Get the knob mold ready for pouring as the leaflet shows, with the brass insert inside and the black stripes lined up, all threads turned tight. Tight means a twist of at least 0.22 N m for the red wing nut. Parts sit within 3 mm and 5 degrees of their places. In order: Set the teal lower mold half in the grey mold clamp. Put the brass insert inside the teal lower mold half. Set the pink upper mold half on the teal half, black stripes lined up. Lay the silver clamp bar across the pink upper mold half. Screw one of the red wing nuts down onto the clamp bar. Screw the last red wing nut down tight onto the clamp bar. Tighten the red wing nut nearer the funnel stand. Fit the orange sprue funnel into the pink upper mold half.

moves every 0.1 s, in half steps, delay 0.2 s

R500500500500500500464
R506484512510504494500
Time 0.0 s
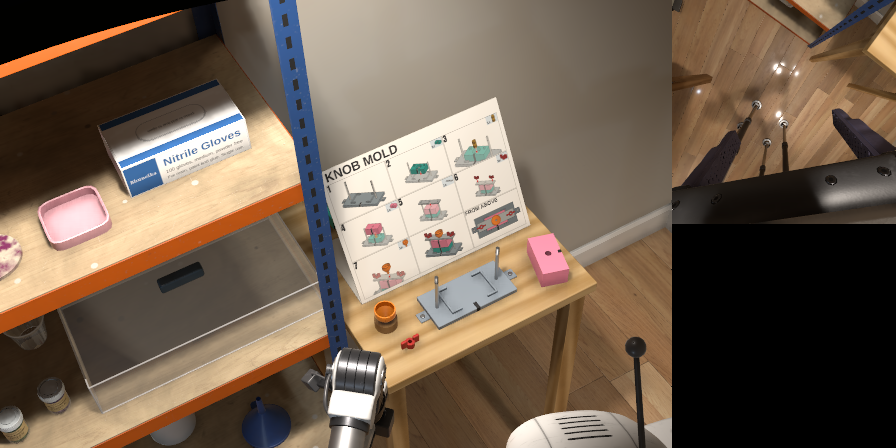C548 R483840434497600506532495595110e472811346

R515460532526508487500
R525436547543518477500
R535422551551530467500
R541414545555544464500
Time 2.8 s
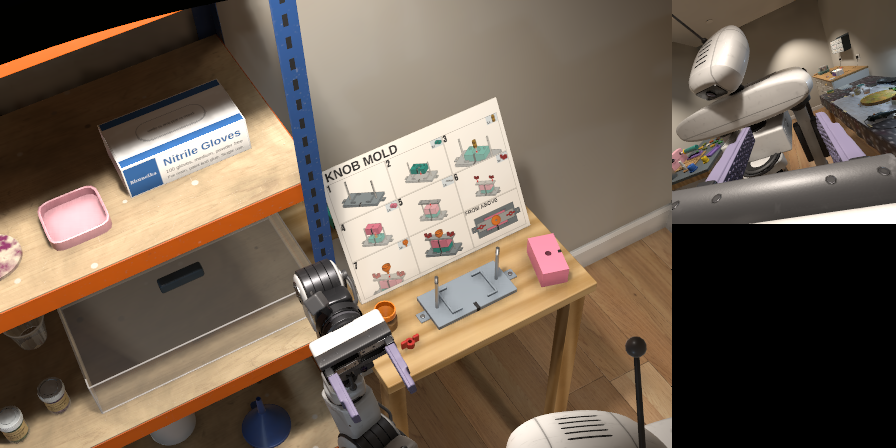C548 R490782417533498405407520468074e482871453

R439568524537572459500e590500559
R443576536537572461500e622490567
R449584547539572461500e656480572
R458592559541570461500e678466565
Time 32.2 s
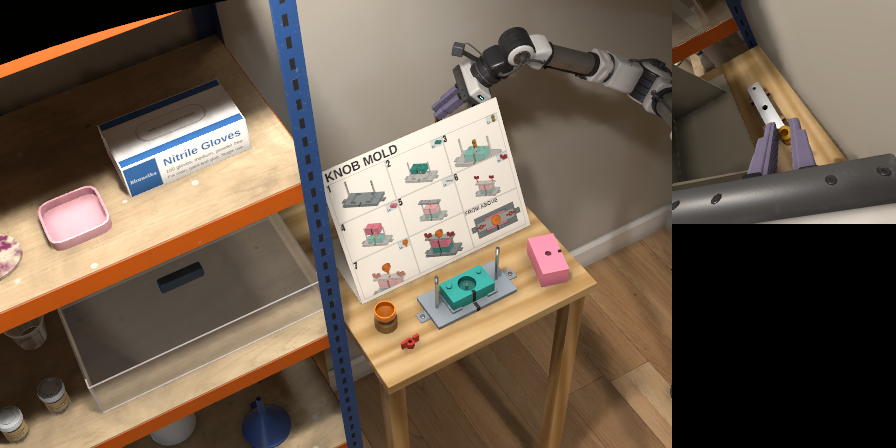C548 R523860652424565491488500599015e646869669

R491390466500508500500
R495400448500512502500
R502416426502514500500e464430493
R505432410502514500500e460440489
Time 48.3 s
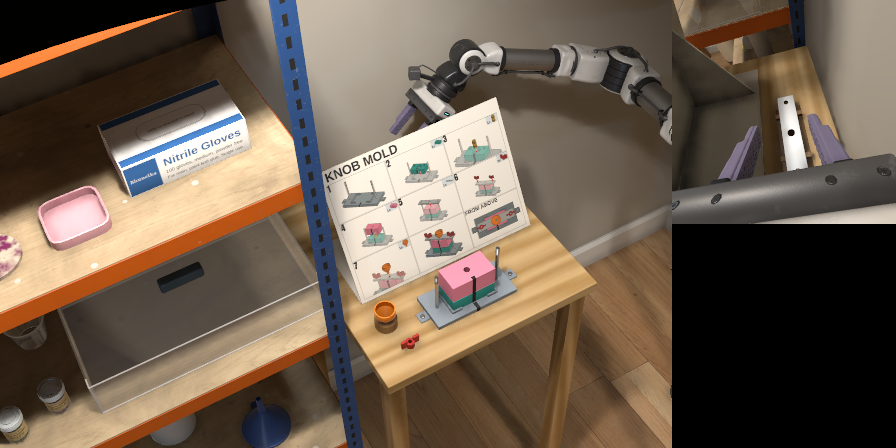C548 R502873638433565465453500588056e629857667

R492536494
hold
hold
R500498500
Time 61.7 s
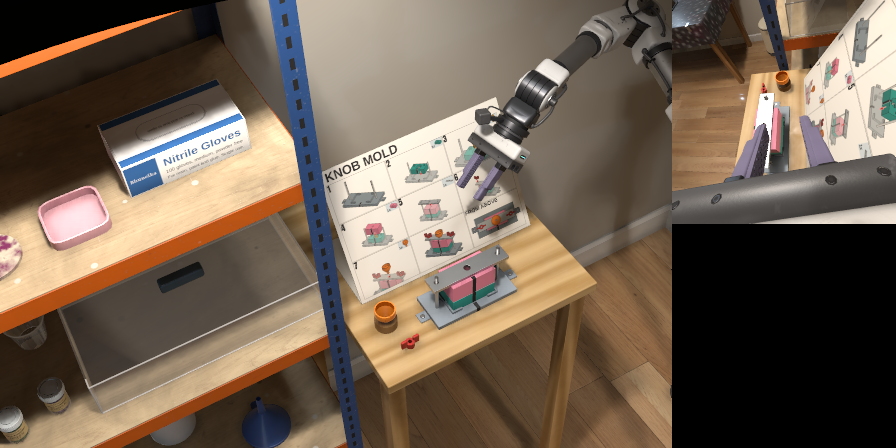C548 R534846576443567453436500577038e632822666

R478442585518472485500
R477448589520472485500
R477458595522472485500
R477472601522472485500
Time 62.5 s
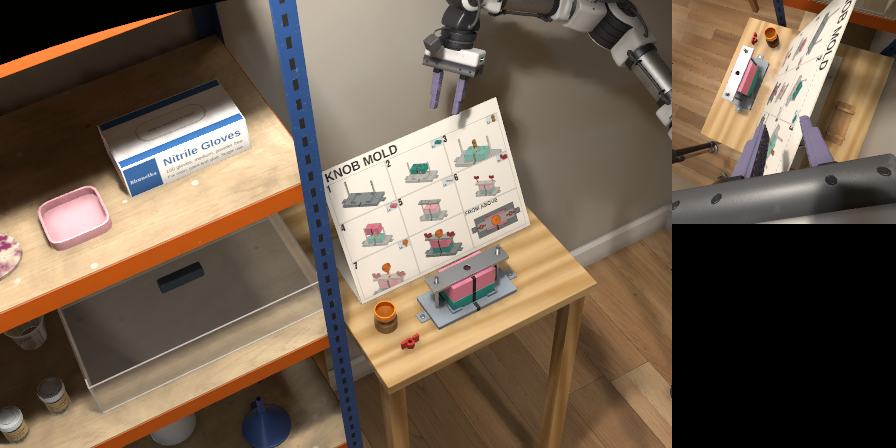C548 R525826614479589459411501546038e616814657

R492586582526474493500
R496596572526476493500
R500602560524478495500
R501606552524478497500
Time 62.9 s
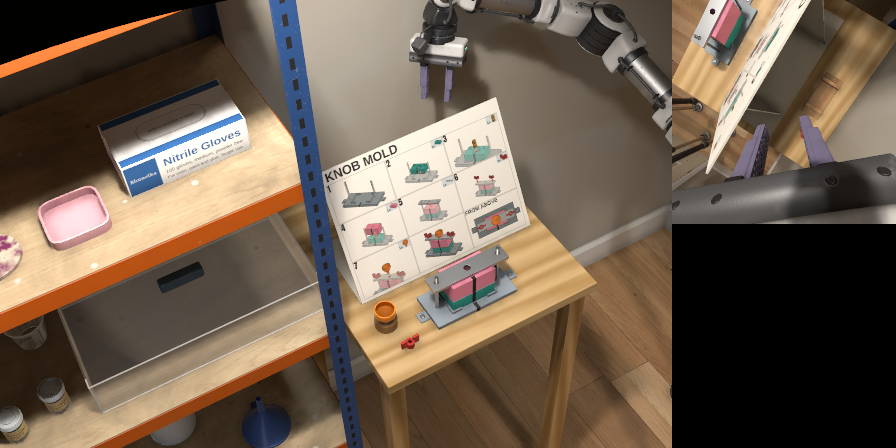C548 R523838634492596473404500529038e610816654

R501608546522478497500
R501606540520480497500
R501608536518482499500
R501606532516484500500
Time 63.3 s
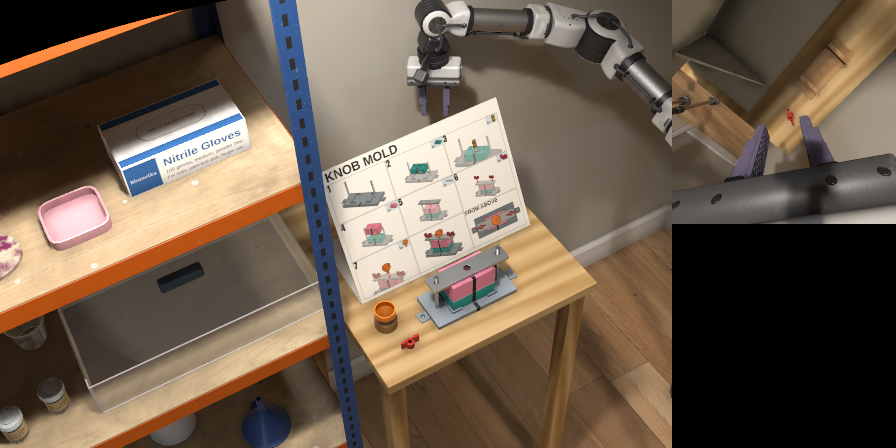C548 R523860645499599488401500513038e610823657

R501600526512490500500
R499586520
R500564514502498500500
R500540508
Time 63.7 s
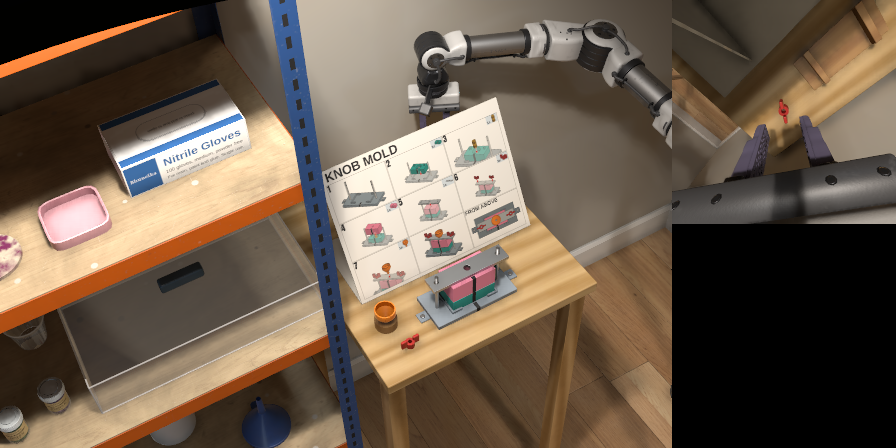C548 R523881652501600499400501502038e612832660

R500518502
hold
hold
hold
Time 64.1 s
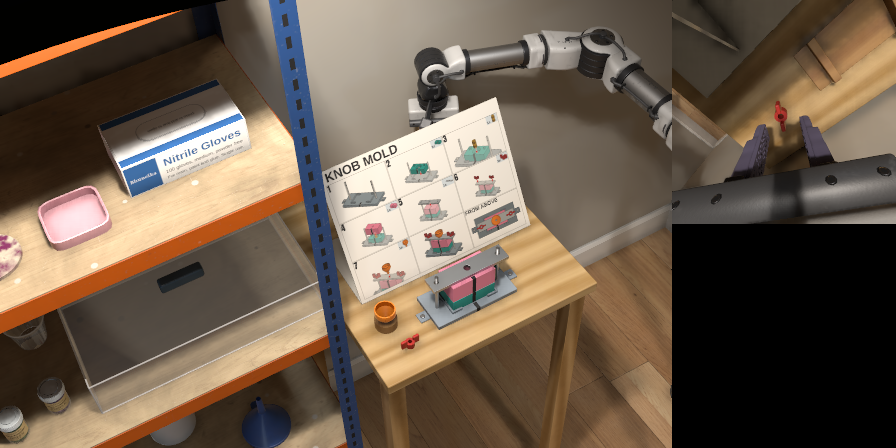C548 R523891654501600500400501501038e612837660

R506526504500500502500
R510552506
R508562506
R502552502
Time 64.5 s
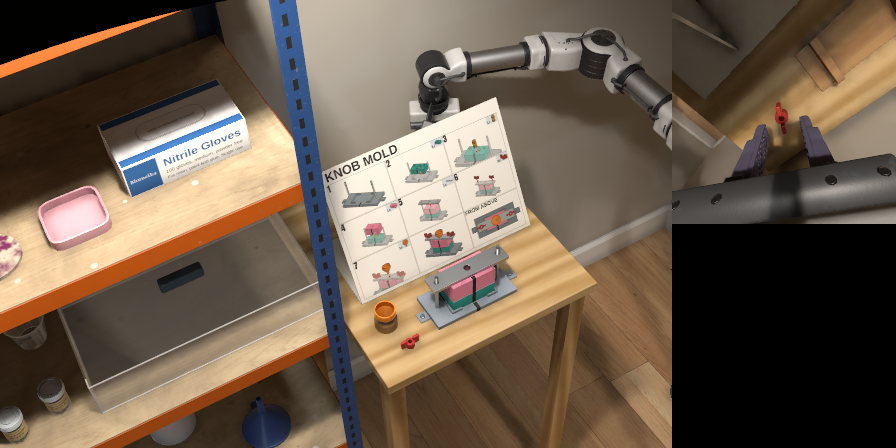C548 R524895654500600500400500501038e613837661

R500532500
hold
R500500500
R500500500500500500471
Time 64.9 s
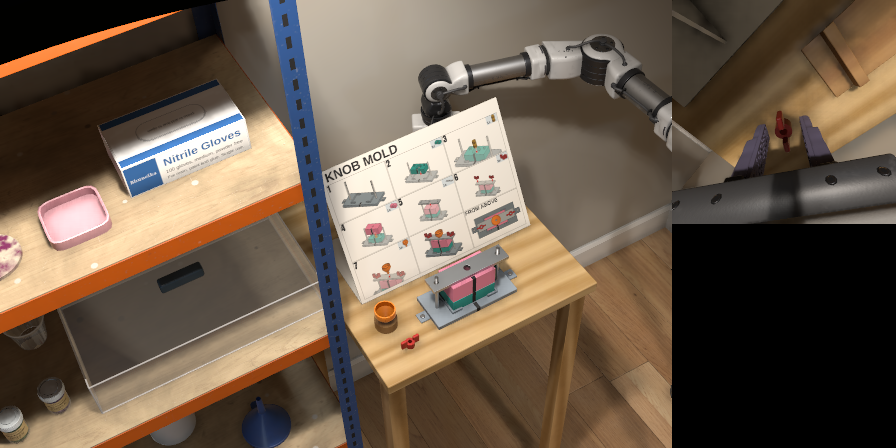C548 R524903654500600500400500501038e614843662

R500500500
hold
hold
hold
hold
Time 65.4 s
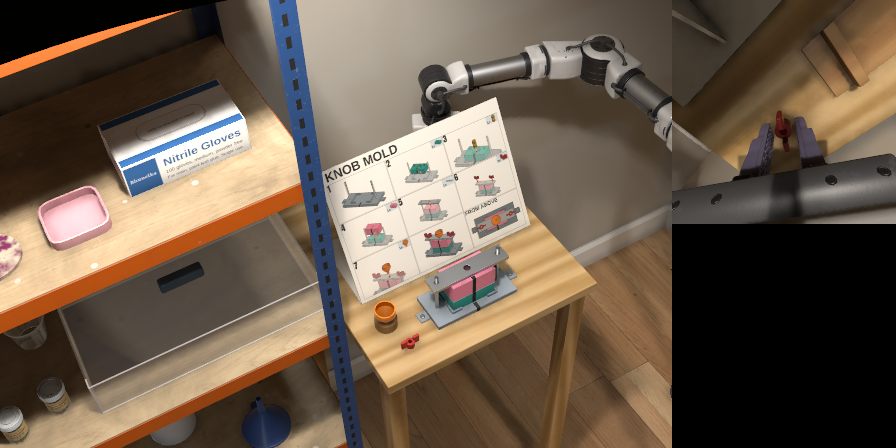C548 R524903654500600500400500501020e614843662

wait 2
R510484504500498500500
R526468509500492500500
R555460520500480500500
R583464528500470500500
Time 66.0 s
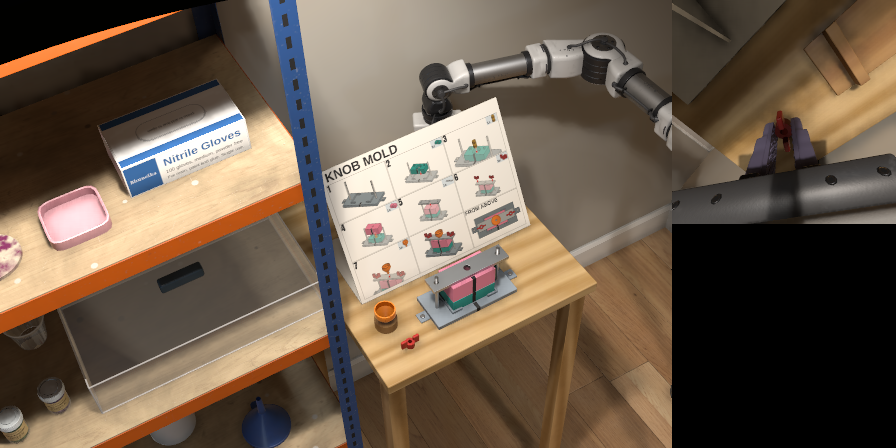C548 R525901655500600500400500499018e615842662

R601466531500462500500
R607464525498458500500
R608460515498452498500
R608456505500450498500
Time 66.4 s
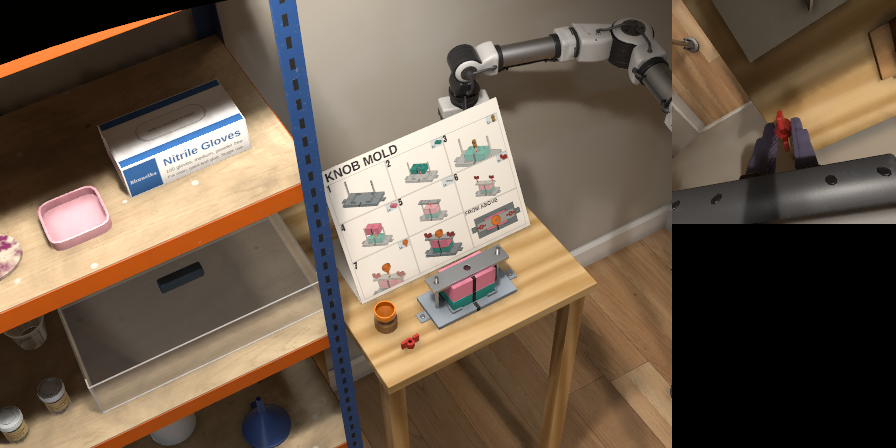C548 R543894660499600501403499477018e630838668

R602452489500446498500
R597446475498444500500
R583442452498442498500
R568438434500442498500
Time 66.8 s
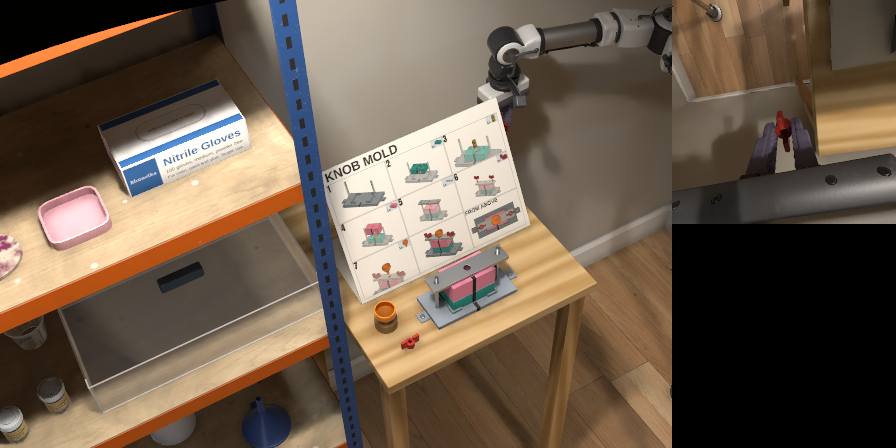C548 R564885660499600501417500444018e651834672

R542438417500442498500
R521440407498442498500e496448490
R499446398498442500500e468440487
R485450394500442500500
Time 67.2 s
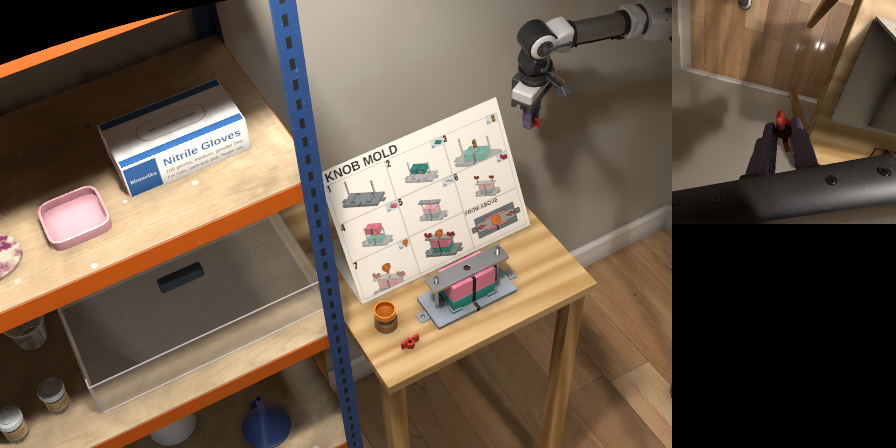C548 R577872646499600501447500415018e662829671

R471456393498444500500
R463462397498446498500
R455466399498450500500
R451468399500454500500
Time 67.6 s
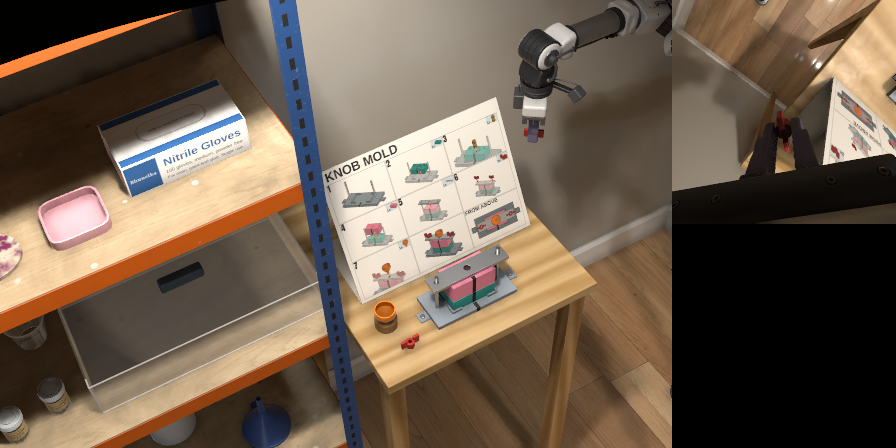C548 R573862624500600500485500401018e652820669

R447470400500458500500e397474465
R443474402500462500500e397474457
R439478404500472502500e393490453
R437480406500484502500e395496447
